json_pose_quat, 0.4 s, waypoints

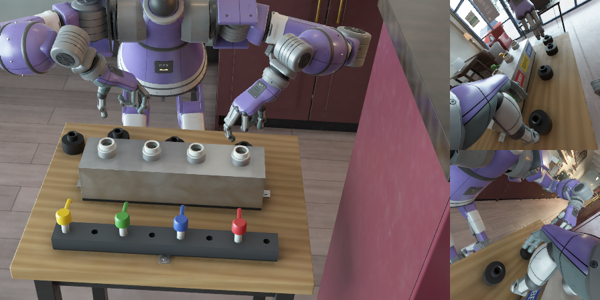R 354 -105 947, 1 0 -100, -27 96 0, 71, tips 15 4 124, 24 89 125, 6 89 125, -10 40 66. L 393 192 912, -1 0 -100, -44 90 0, 71, tips 15 -4 125, 24 -90 126, 7 -89 126, -10 -41 66. Base. Camera 1550 -22 1789, -77 11 -63, 10 99 5
{"right": {"position": [0.354, -0.105, 0.947], "rotation": [0.004, -0.135, 0.991, 0.001], "gripper": 0.071, "thumb": [0.015, 0.004, 0.124], "index": [0.024, 0.089, 0.125], "middle": [0.006, 0.089, 0.125], "ring": [-0.010, 0.040, 0.066]}, "left": {"position": [0.393, 0.192, 0.912], "rotation": [0.003, 0.227, -0.974, -0.001], "gripper": 0.071, "thumb": [0.015, -0.004, 0.125], "index": [0.024, -0.090, 0.126], "middle": [0.007, -0.089, 0.126], "ring": [-0.010, -0.041, 0.066]}, "base": [0.000, 0.000, 0.000]}

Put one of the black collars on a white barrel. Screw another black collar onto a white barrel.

{"right": {"position": [0.328, -0.120, 0.892], "rotation": [-0.001, -0.233, 0.973, -0.001], "thumb": [0.015, 0.003, 0.124], "index": [0.024, 0.090, 0.125], "middle": [0.006, 0.090, 0.125]}, "left": {"position": [0.392, 0.191, 0.891], "rotation": [0.001, 0.195, -0.981, 0.002], "ring": [-0.010, -0.041, 0.065]}}
